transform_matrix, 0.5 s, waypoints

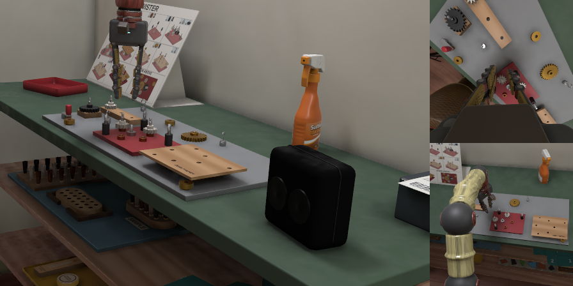R 606 187 119, -1 -1 -100, 89 -45 0, 29. Base. Camera 68 -1362 435, 44 86 -26, 89 -44 7
matrix: 0.448 0.894 -0.008 0.606 0.894 -0.448 -0.014 0.187 -0.016 -0.001 -1.000 0.119; gripper: 0.029
base: 0.000 0.000 0.000

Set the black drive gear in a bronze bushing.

matrix: 0.448 0.894 -0.005 0.561 0.894 -0.448 -0.007 0.357 -0.008 -0.002 -1.000 0.108
